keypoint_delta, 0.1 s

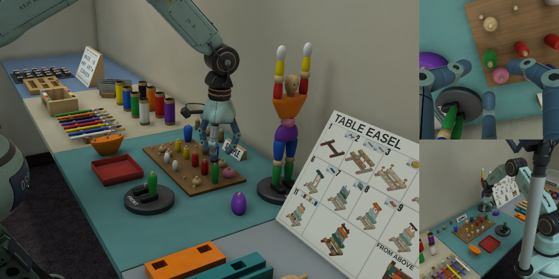R 29 483 1040, -2 100 -1, 23 2 97, 50, tips 0 -33 147, 28 17 146, -28 16 146. Base. Camera 593, 1 40 92, 100 -2 0

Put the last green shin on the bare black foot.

R501513501501501496503500505t500500500i500500500m500500500 B500500500
